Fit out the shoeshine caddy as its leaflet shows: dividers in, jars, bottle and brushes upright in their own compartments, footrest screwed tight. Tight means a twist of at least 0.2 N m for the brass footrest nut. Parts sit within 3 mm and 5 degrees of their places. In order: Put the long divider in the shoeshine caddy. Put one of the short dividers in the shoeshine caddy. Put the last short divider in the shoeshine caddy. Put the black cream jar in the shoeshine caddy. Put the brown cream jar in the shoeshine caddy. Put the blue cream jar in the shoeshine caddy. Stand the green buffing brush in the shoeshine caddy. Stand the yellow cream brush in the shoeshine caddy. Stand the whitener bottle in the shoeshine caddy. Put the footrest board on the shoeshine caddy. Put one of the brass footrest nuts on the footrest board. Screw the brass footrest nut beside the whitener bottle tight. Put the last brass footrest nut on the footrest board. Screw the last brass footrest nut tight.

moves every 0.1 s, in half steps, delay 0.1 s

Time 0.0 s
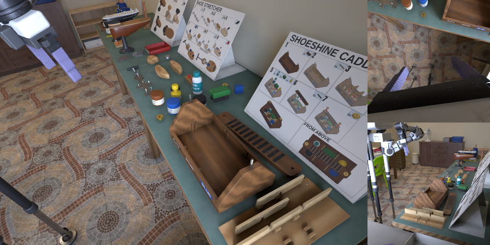C541 R427546354512598516579500438110e381509425

hold
B501498500
B505492500
B510484500
B514477500
B518471500
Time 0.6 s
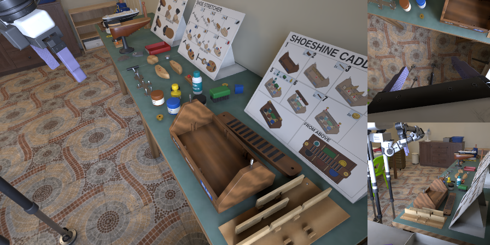C541 R431546353512598516579500438110e384509424

B521465500
B523462500
B524460500
B524460500
B524462500
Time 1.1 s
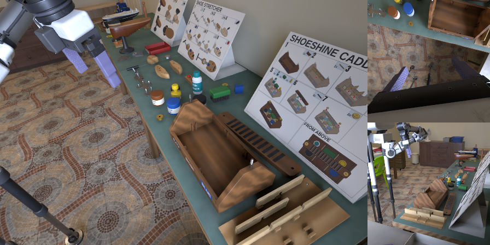C541 R452546345512598516579500438110e404509416

B522465500
B519469500
B514475500
B510483499
B506490499
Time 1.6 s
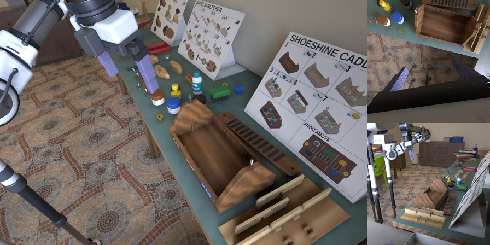C541 R471547338512598516579500438110e424509409

hold
hold
hold
hold
hold
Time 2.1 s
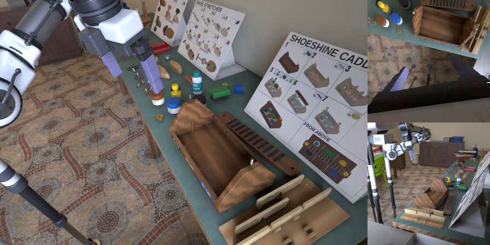C541 R472546337512598516579500438110e426509408

R516506482502502499460
R531512462503506497460
R547518441503510495460
R558520429505512493500
R565524421506514492500e582492436
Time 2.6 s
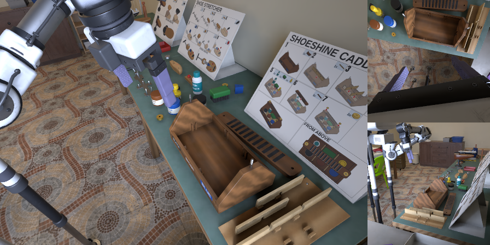C541 R479549328515597517575500434108e434506402

R571528419505514491460e598524433
R574538424505514491460e592534435
R577548429505516491460e573524435
R578556441507516489461e558520442
R579562451507516489500
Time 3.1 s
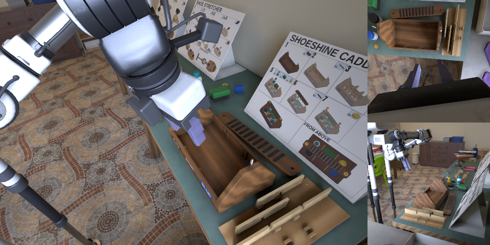C541 R498559308525595521566499425035e456509385

R580572462505516491500
R579578474505516491500
R579582482505514491500
R577584486505514491500
R578584488505514491500
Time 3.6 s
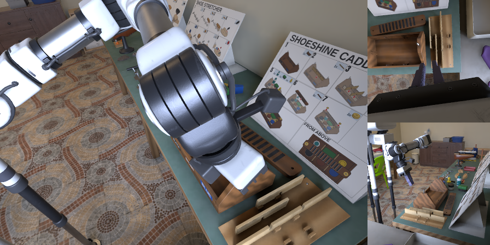C541 R519579300535591522556499417018e467517373

R578582488506514492500
R571576489506514492500
R562570488504512492500
R549554491502510493500
R536540496503508495500
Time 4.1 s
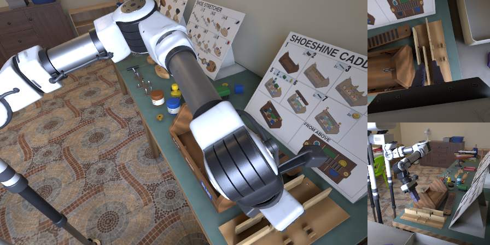C541 R537598297543588522546500411018e474529365

R520520499
R507508499
hold
hold
R505514503
R514530507
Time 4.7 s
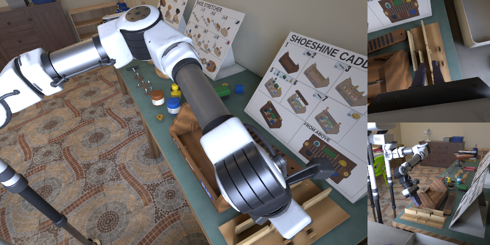C541 R541602296545586522544500410018e476532363

R519544510
R520552512
R522550511
R518548509
R514534507
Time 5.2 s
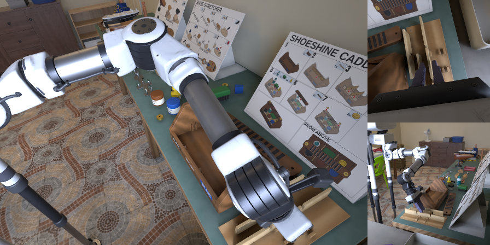C541 R546613299545587522544500410018e477539363

R507524505
R505512503
R503504500
hold
hold
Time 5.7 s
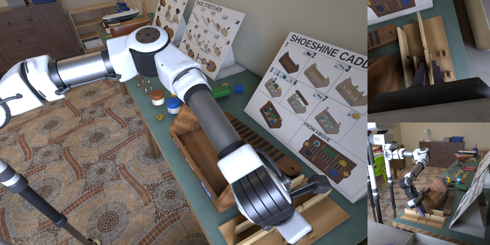C541 R548619300545586522544500410018e477542362

hold
R500500500500502500482
hold
hold
hold
hold
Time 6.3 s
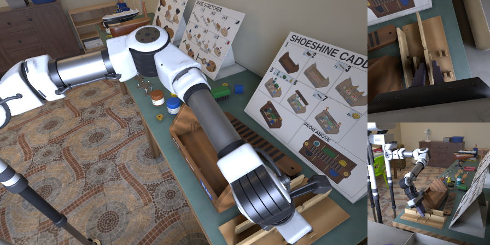C541 R548619300545586522543500410014e477542362

hold
R500496500
R500478500
R500454500
R498430501
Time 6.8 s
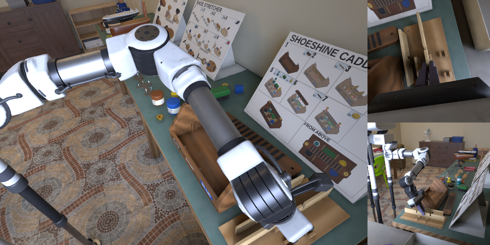C541 R548616300545586522543500410005e477541363

R494416502
R479408506500510500500
R462408510498520501500
R447412515498528501500
R440418515500532500500
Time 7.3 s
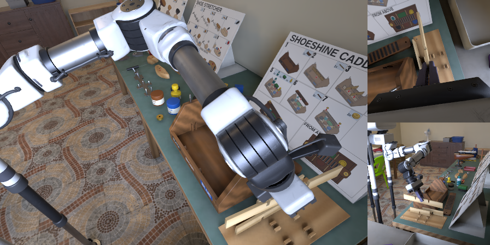C541 R542593301547587516534499406005e473529369

R436422519501534502500
R434426523501536502500
R434440536498536501500
R434456552498536501500
R436476568498538501500
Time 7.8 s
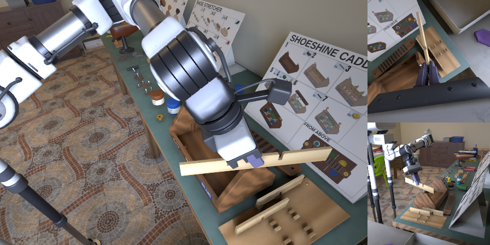C541 R525574309550586501503500400005e458518387

R441496577501538502500
R454518582501536502500
R466536582498536501500
R482554579498536501500
R494568575500536500500
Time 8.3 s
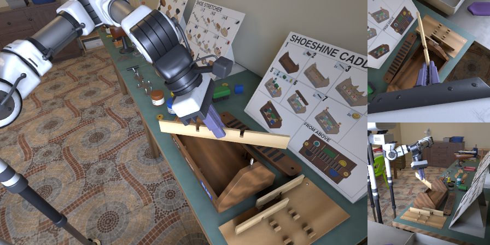C541 R513577329548587484469500405005e434525410

R500574570500534500500
R503576567500532500500
R502574556500528500500
R501570543500522500500
R501558523
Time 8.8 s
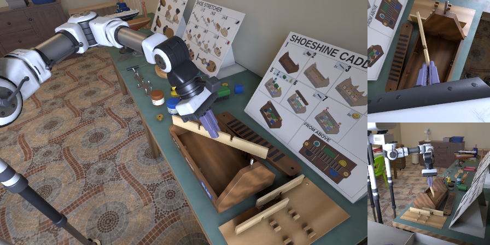C541 R513597346541586471444499417005e419542420

R501544507
R500526500
hold
hold
hold
R500500500500508500500
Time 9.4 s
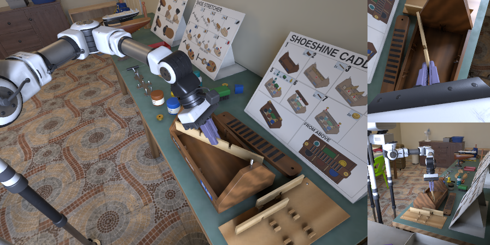C541 R513605348541586470442500419005e418548421

R500500500500514500500
R500500500500520500500
R499500498500526500500
R499502498500530500500
R499502498500532500500
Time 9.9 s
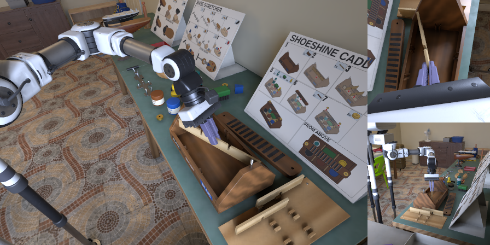C541 R513605348536586465431500428005e418550421

R499502498500532500500
R499502498500530500500
R500502500500526500500
R500502500500522500500
R500504500500516500500
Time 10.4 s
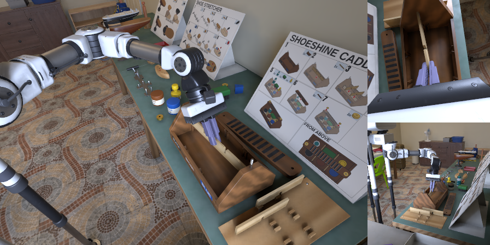C541 R513605347525586457414500450005e420553420

R500508500500510500500
hold
R500502500
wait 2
R500502500
R500506500
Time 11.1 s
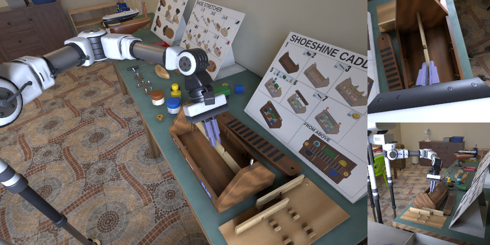C541 R513606348522586455410500457005e421555419

R500508500
R500510500
R500512500
R500512500
R500510500
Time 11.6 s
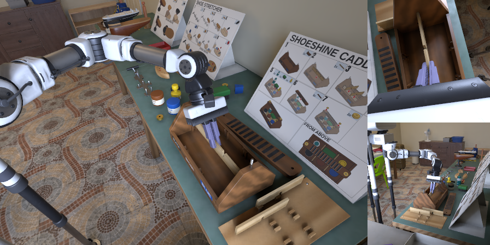C541 R513609347522586455410500457005e421556419

R500510500
R500510500
R500512500
R500512500
R500512500
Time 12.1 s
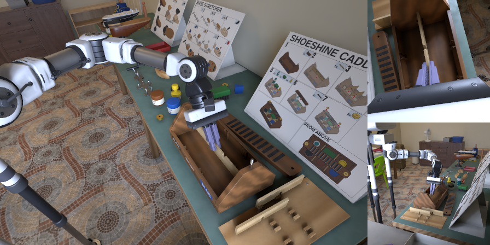C541 R513612348522586455410500457005e421557419

R500510500
R500510500
R500510500
R500510500
R500510500
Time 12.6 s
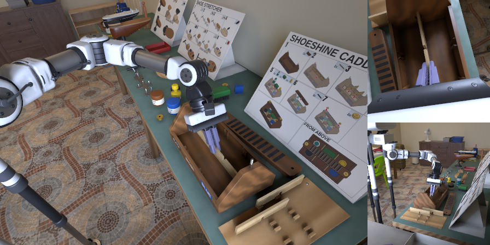C541 R513615348522586455410500457005e421559419

R500512500
R500510500
hold
hold
hold
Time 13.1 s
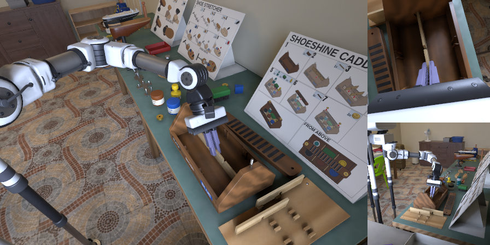C541 R513617348522586454410500457005e421560419

hold
hold
R498500501
hold
hold
hold
R500502500500500500510
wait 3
R500486500
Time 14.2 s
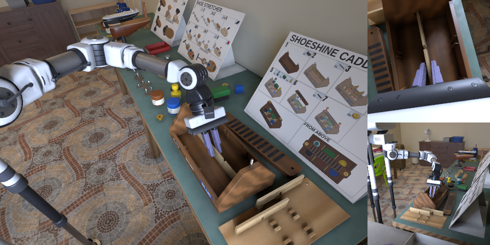C541 R513617348522586454410500457015e421560419

R500462500
R500444500
R500434500
R500446500
R500472500
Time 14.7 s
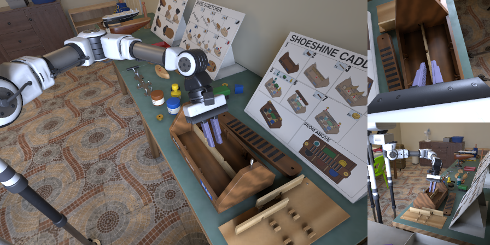C541 R513605348522586455410500457015e421555419

hold
hold
R495496491500492500503
R488490482499484498500
R482486471499476498500
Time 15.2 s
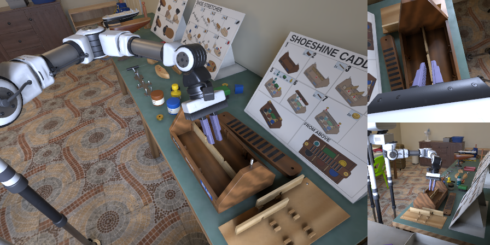C541 R512603346524586455412500453015e421553420

R479484465500470497500
R477480462500466497500
R474478459499464498500e496470501
R477480457499464498500
R482484456497464497500
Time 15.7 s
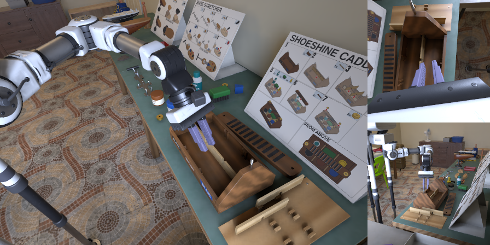C541 R506598337537585464429501430018e418545420

R485486453499464496500
R489488452499462498500
R495490450499462498500
R501494450499462498500
R505498449497464497500
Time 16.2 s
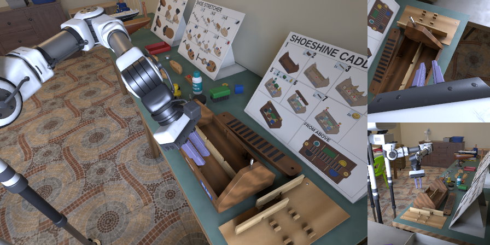C541 R503595324549584478456502410018e427539417

R508500450499464496500
R511502450500462497500
R516504450499462498500
R522506454499464498500
R525508458499464498500e574498429
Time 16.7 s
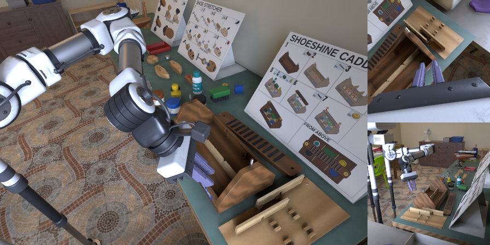C541 R506595311556583495488502401018e449539404

R530512460500462497500
R534514462499462496500
R536516465499464496500
R539516468500464497500
R534516469499468498500
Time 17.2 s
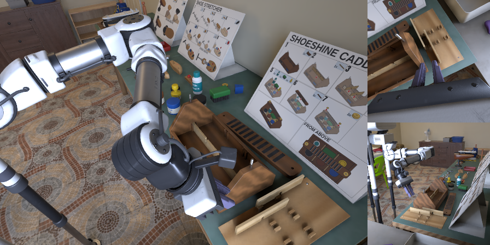C541 R515599301556581513522501402018e466540384

R530514473499472498500
R523512481500478497500
R517508486500484497500
R509504492500490500500
hold
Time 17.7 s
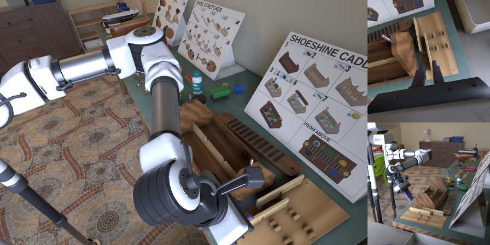C541 R521602295554581525542500409018e474544370

R500500500500500500500
hold
R501502502
R508514504
R515530509
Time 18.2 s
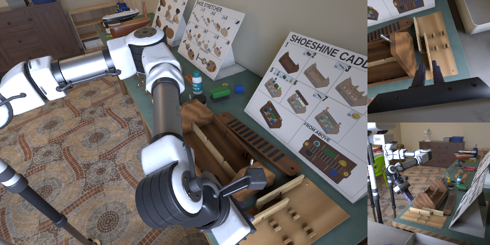C541 R522602295553581525542500409018e475544370

R520544512
R524552514
R526552512
R522546511
R516536507
